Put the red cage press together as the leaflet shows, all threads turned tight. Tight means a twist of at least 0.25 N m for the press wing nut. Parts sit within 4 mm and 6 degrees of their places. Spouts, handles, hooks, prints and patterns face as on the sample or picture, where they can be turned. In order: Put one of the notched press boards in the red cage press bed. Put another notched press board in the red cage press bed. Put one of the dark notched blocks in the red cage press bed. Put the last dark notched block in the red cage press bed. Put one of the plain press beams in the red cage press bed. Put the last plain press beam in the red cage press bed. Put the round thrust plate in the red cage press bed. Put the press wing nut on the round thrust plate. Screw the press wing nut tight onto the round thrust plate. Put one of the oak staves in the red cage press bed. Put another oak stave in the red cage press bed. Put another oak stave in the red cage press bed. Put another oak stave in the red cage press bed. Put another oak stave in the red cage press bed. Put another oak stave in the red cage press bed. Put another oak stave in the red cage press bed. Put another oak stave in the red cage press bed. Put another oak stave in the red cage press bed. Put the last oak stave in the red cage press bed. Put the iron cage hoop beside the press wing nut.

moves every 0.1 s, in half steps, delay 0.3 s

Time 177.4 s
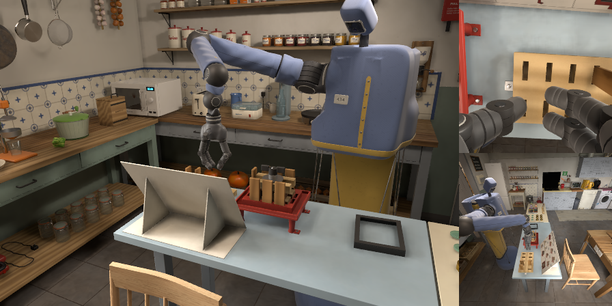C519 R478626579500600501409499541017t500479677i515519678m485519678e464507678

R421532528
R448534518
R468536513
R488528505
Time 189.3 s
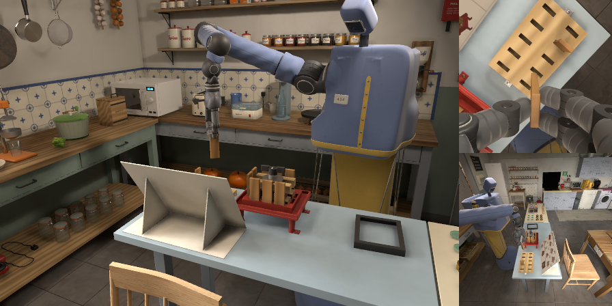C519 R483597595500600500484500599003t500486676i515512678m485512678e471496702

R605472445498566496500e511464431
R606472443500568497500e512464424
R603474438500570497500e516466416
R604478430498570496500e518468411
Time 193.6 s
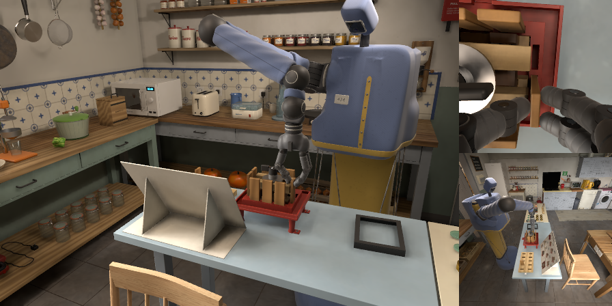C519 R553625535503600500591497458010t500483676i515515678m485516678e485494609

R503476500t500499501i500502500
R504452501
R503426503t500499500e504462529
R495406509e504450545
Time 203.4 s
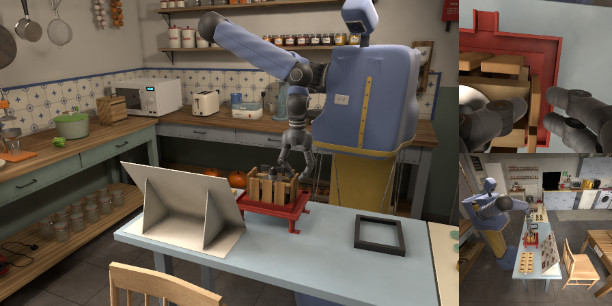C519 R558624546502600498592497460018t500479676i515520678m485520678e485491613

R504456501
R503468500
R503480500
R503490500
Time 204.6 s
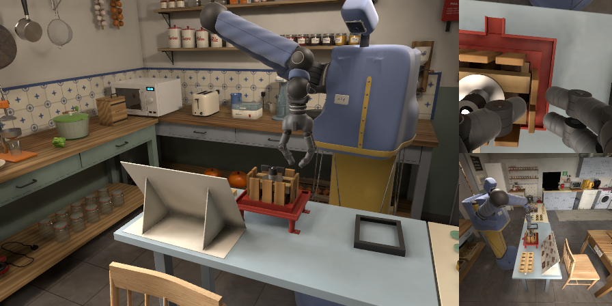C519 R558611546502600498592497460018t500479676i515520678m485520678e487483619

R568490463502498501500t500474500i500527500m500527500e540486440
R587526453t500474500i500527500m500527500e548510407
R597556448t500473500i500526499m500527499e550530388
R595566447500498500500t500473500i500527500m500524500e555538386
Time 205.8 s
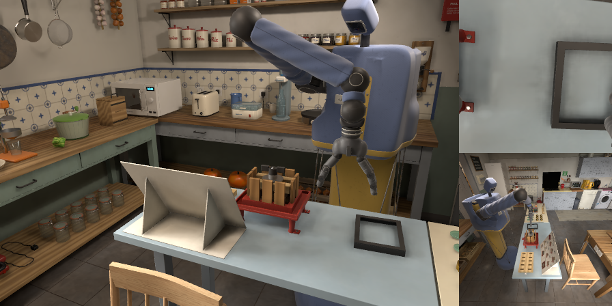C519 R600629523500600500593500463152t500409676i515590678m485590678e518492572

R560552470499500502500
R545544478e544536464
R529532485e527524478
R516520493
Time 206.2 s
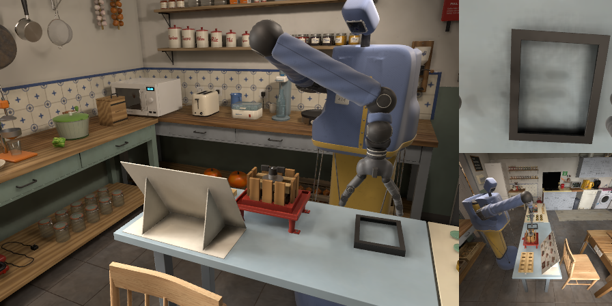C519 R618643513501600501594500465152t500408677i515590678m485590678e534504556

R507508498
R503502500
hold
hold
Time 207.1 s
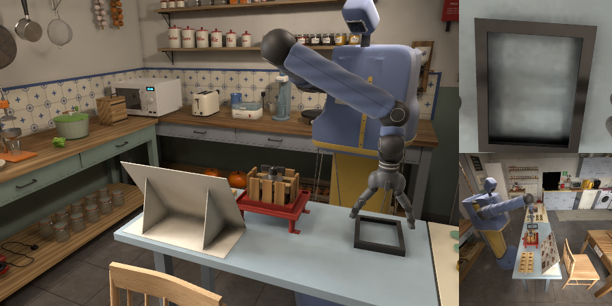C519 R625652509500600500594500465152t500408677i515590678m485590678e541510550

R496538499
R499540502
R502536501e502526491
R502528501e502518494
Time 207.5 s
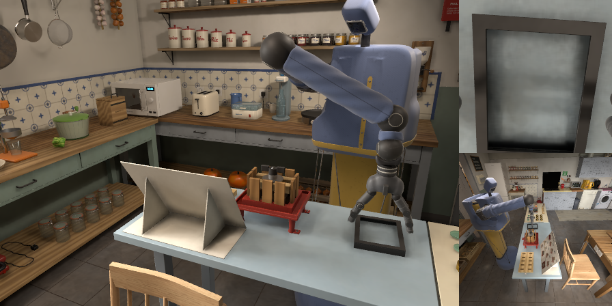C519 R623656509500600500594500465152t500408677i515590678m485590678e541513549

R502516501
R502506501
hold
hold
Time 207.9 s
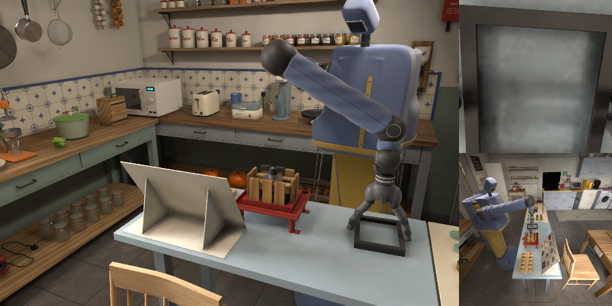C519 R623664509500600500594500465152t500408677i515590678m485590678e541518547

hold
Rt500505500i500494500m500494500
hold
Rt500504499i500498500m500498500
Rt500504502i500496502m500496502
Rt500517505i500485504m500485504
Rt500530507i500475506m500475506
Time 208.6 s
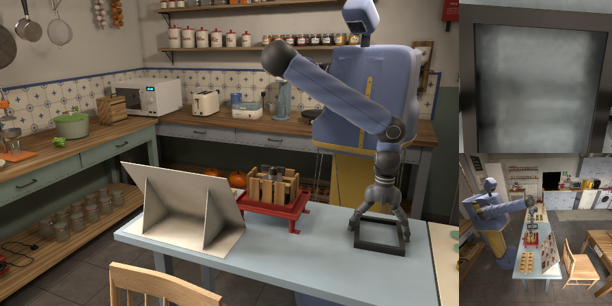C519 R623664509500600500594500465152t500412677i515586678m485586678e541519547

Rt500535506i500472505m500472505
Rt500536506i500472505m500472505
R503492500
R503478500500498500500t500535506i500473505m500473505
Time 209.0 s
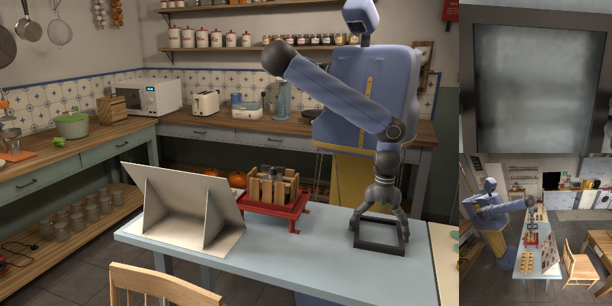C519 R623664509500600500594500465147t500414678i515584679m485584679e541518547

R502454501500494500500t500534506i500474505
R502426501500488500500
R502400504500482500500t500533506i500475505m500475505e494428526
R499382504500474500500e493408536
R488374508500468500500e485406545
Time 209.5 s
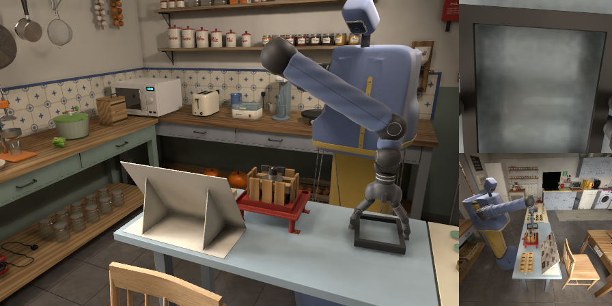C519 R623660509500600500594500466147t500414678i515584679m485584679e541516548

R471380515500466500500e473410556
R449390523500464500500e459416567
R429404531500462500500e444424576
R412422538502460501500e434436581
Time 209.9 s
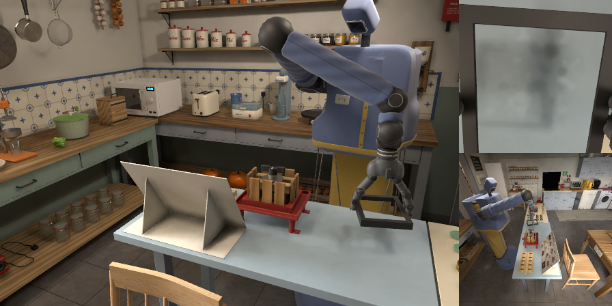C519 R622638510500600500599500484147t500414678i515584679m485584679e539498555

R402438545502458501500e429448587
R396450548502456501500e426456590
R395456550502456501500e428460594
R393458548502458501500e433464595
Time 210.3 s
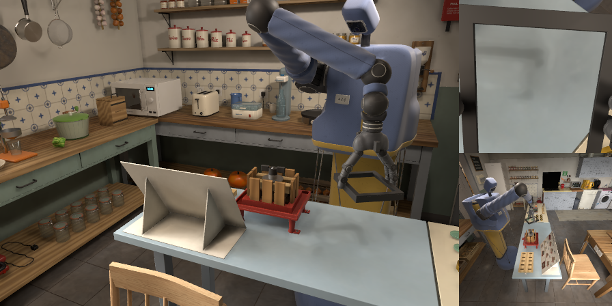C519 R608618516500600499599500511147t500414678i515584679m485584679e528482571

R393458548502458501500e436468600
R393456548502458501500e440470601
R393456548502456501500e445474605
R393456548502458501500e449478606
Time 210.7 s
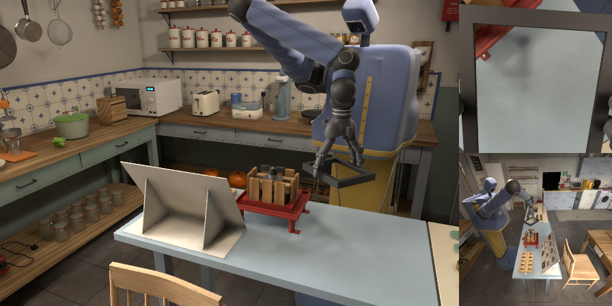C519 R586610526501600500591500542147t500414678i515584679m485584679e513473591

R393458548500460503500e453482607
R395470550500464503500e456490599
R397490547502466501500e456502586
R412518538502470501500e458518562
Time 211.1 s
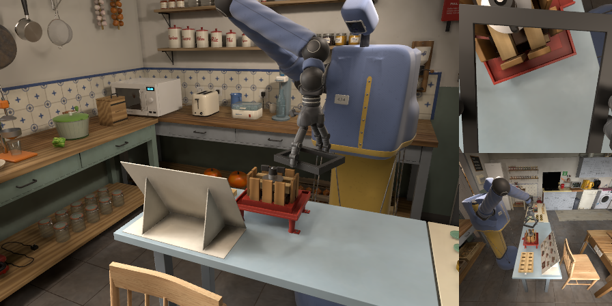C519 R563601537501600500573499568147t500414678i515584679m485584679e501467613

R435550527502476501500
R462564517500482503500e453566502
R484562507500486503500e455570488
R495548503499490502500e472550487
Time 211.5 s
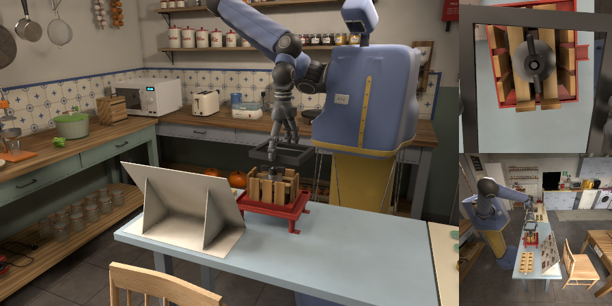C519 R542600546501600500553499585147t500414678i515584679m485584679e492467632

R502528501500494500500
R503512503500496500500
hold
hold
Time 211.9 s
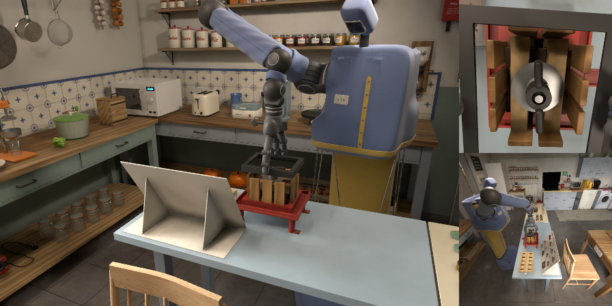C519 R536613549501600501543499590147t500414678i515584679m485584679e484478631

hold
R505506504500502503500
R508516506499502504500
R508526506
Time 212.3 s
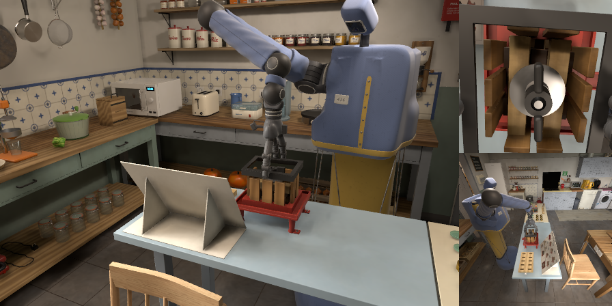C519 R536615549501600501541499591147t500414678i515584679m485584679e484480630

R504528501
R502524501
R502518501
hold
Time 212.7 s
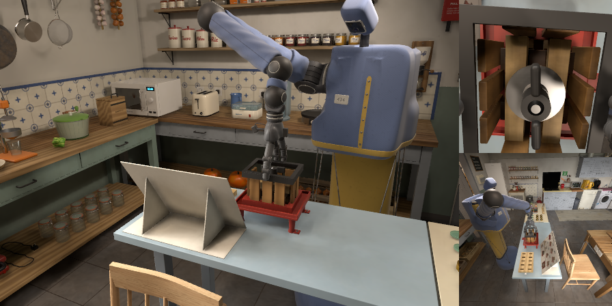C519 R537619550499600500542500591147t500414678i515584679m485584679e483482628

R504498501
hold
hold
R503500500t500524505i500482504m500482504
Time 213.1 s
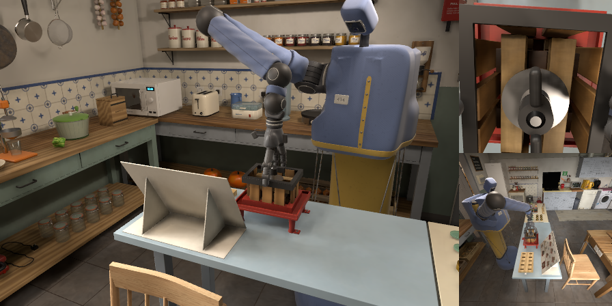C519 R537624550499600501542500591147t500414678i515584679m485584679e482485626

Rt500508503i500494502m500494502
Rt500499500i500501500m500501500
Rt500498500i500502500m500502500
Rt500498500i500503500m500503500
Rt500498501
Rm500501501
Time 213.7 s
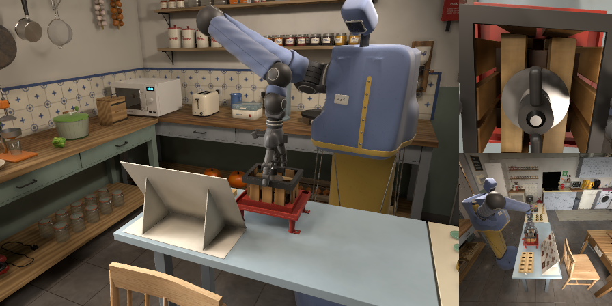C519 R537624550499600500542500591151t500412677i515586678m485586678e482485626

hold
R503494503t500501500
R503486503e502492507
R503474500e505484512
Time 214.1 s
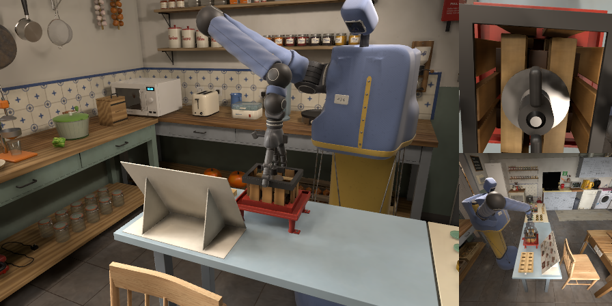C519 R537624550499600500542500591152t500409678i515588678m485589679e482485626

R503452500e506476521
R504434501t500499499i500501500m500501499e507470529
R504424501i500502500m500502499e510464532
R504426501e513466532
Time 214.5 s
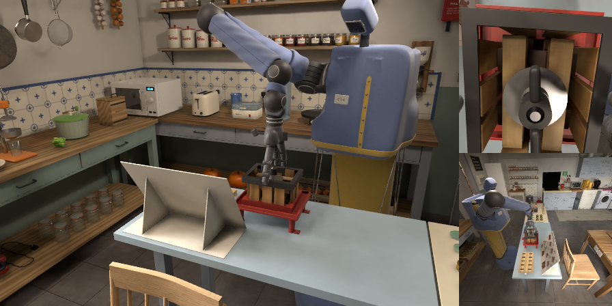C519 R537621550499600500542500591152t500410678i515588678m485588679e483483627

R503434500t500499500e511470527
R503448500t500499500
R503462500
R503476500
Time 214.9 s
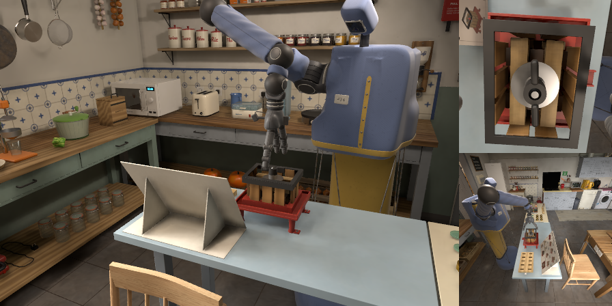C519 R537606550499600500542500591152t500409677i515590678m485590678e486475633

hold
R503494500
hold
hold
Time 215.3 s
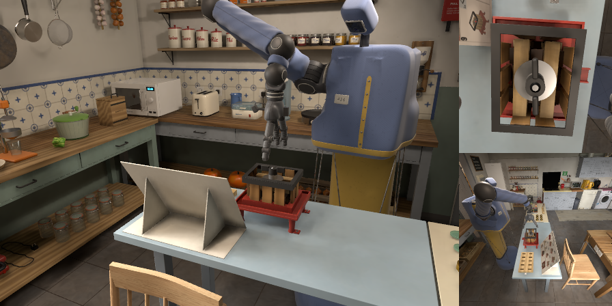C519 R537599550499600500542500591152t500408677i515590678m485590678e487471637

R502502504t500504500i500496500m500496500
R499506507t500512500i500488500m500488500
R496508507m500489500
R496506507t500510499i500490499m500490499
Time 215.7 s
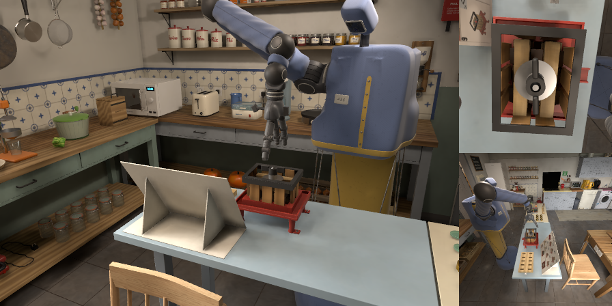C519 R537599550499600500542500591152t500408677i515590678m485590678e487471637

R498506509t500508499i500490499m500490499
R498508509t500507500i500489500m500489500
R496508507t500506500i500488500m500488500
R496508507t500506500i500488500m500488500
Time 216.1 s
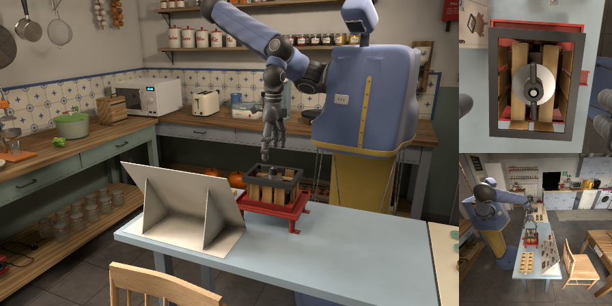C519 R536601551499600500542500591130t500422677i515575678m485575678e486472638

R496506507t500507500i500488500m500488500
R496506507t500508500i500495500m500495500
R498508506t500509500i500495500m500495500
R496508507t500509500i500496500
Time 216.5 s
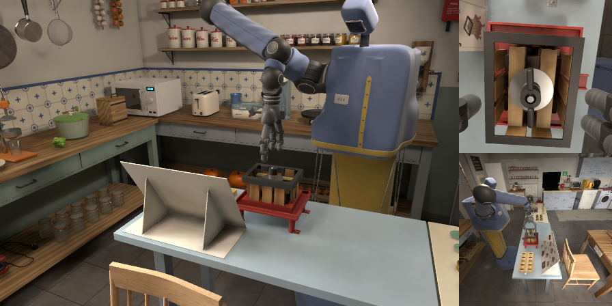C519 R534603553499600500542500591107t500431677i515561678m485560678e485473639

R496508507t500501500i500499500m500499500
R498508509t500505500i500493500m500493500e496504507
R498508509t500501500i500499500m500499500e495506506
R498506506t500504500e492508506
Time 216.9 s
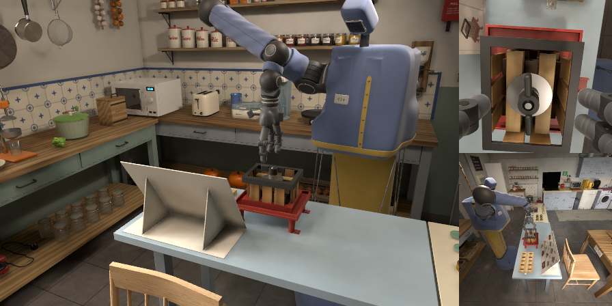C519 R533605554499600500542500591091t500441677i515554678m485554678e483475640

R498506506t500505500i500497500m500497500
R496508507t500514499i500489499m500489499
R498508509t500501500i500501500m500501500
R499510507
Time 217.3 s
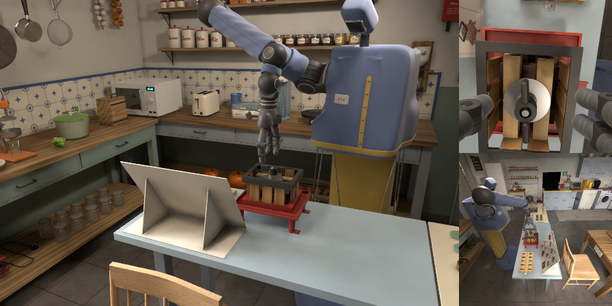C519 R532607556499600500542500591086t500443677i515552678m485552678e483476641

R500510506e486520504
R500510506e480530504
R499512507e478536505
R499514507e479536503
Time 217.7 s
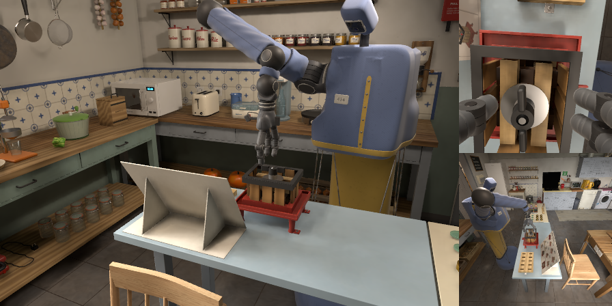C519 R531610557499600500542500591082t500447677i515551678m485551678e482477641

R503516505e484528500
R505516504
R505516504
R506514505
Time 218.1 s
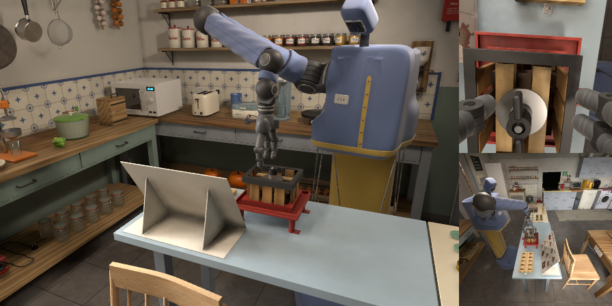C519 R530613558499600500542500591084t500446677i515552678m485552678e478483642

R506512508
R507508511
R508504512
R510500513
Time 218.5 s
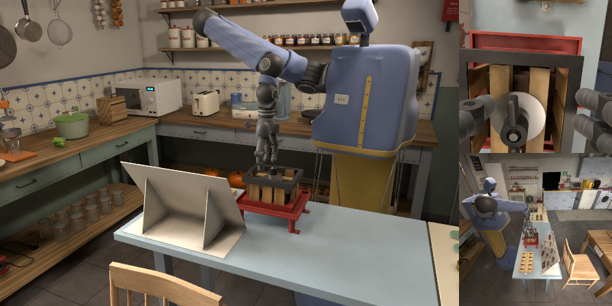C519 R531617559499600500542500591084t500446677i515552678m485552678e477486641

R510498513
R507496514
R507496514
R508498515
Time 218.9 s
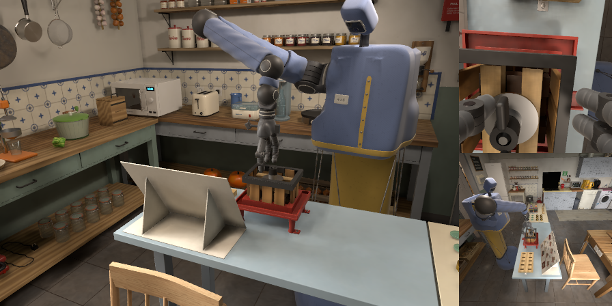C519 R532618562499600500542500591084t500446677i515552678m485553678e476487641

R511498515t500504500
R510498513t500506500
Rt500509500
Rt500511500
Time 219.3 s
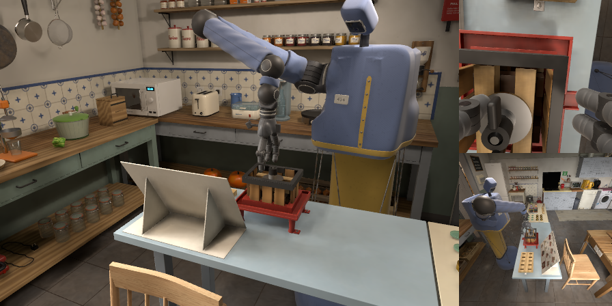C519 R533618564499600500542500591090t500440677i515552678m485553678e475487643

Rt500513500
Rt500514500
Rt500515499
Rt500516499
Rt500517499
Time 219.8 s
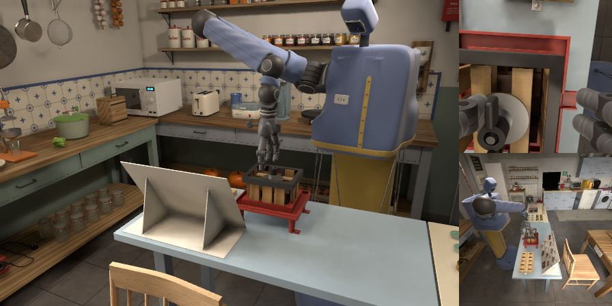C519 R533618565499600500542500591091t500438676i515552678m485553678e475487644

R506496508t500518499
R506496505t500510500i500508500m500508500
R503494497t500500502i500516500m500516500
R498492487t500490503i500523500m500523500
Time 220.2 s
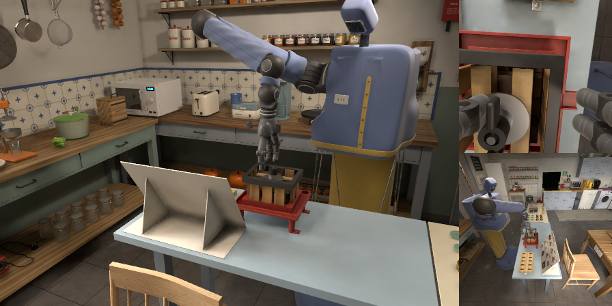C519 R533618564499600500542500591089t500440676i515552678m485553678e475487644

R496486480t500475502i500525500m500525500e505494494
R495478478t500473500i500521500m500521500
R496462483i500514499m500514499
R498448493t500490498
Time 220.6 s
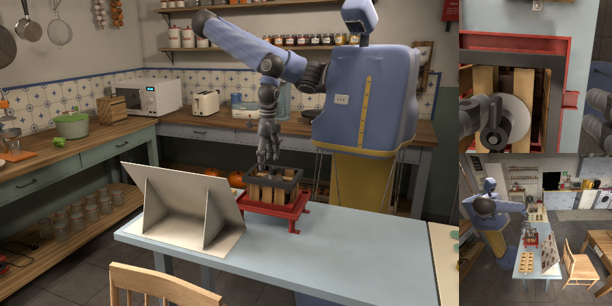C519 R532618564499600500542500591107t500438678i515568679m485568679e475487643

R501438498t500494498
R504438498t500497499e512470523
R504444498
R503452497
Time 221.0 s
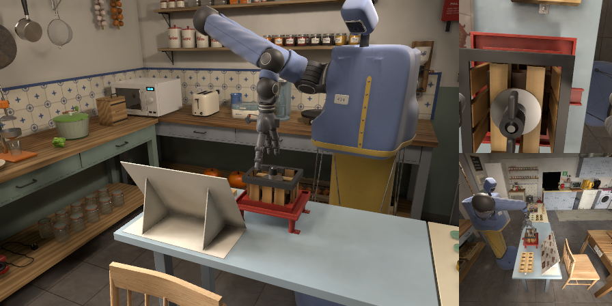C519 R531611560499600500542500591152t500411678i515590678m485590678e477483644

R503466497
R501478498
hold
R504496501
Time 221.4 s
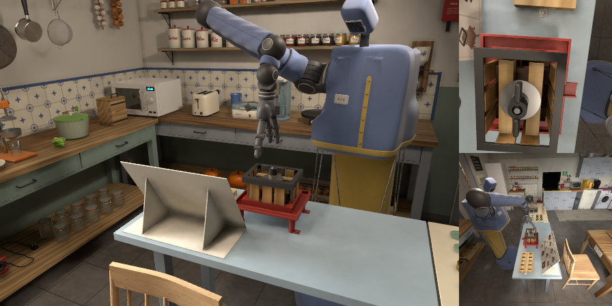C519 R531599560499600500542500591152t500407677i515591678m485591678e480477648

hold
hold
hold
hold
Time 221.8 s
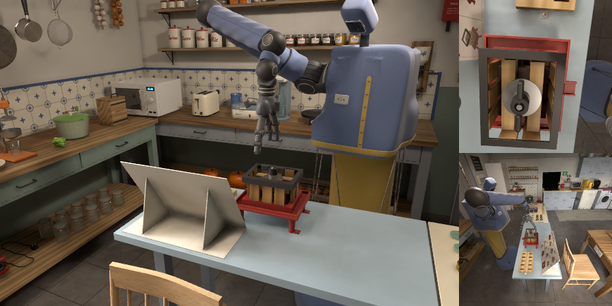C519 R531597560499600500542500591152t500407677i515591678m485591678e481476649

hold
hold
hold
hold
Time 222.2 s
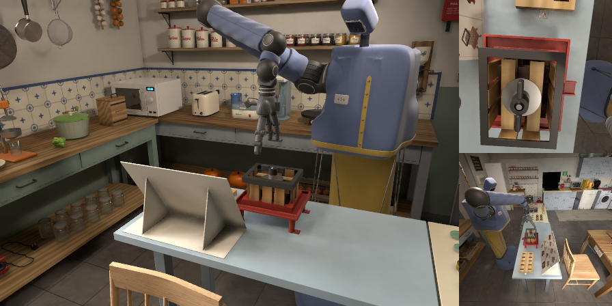C519 R531597560499600500542500591152t500407677i515591678m485591678e481476649

hold
hold
hold
hold
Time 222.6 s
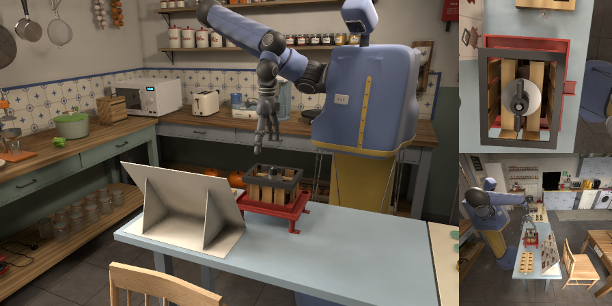C519 R531597560499600500542500591152t500407677i515591678m485591678e481476649

done
